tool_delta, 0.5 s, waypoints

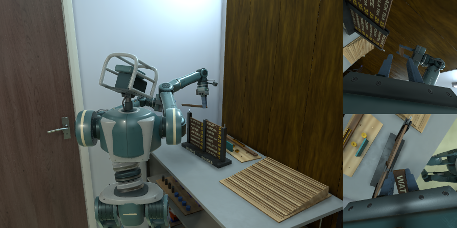R 203 570 1827, 9 95 -30, -32 -26 -91, 28. L 8 571 1874, 99 12 -8, 14 -90 40, 36. Base. Camera 918, 0 32 95, 100 1 0

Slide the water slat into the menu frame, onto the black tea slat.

R501500500500500500472 L500506564505500484500 B500500500
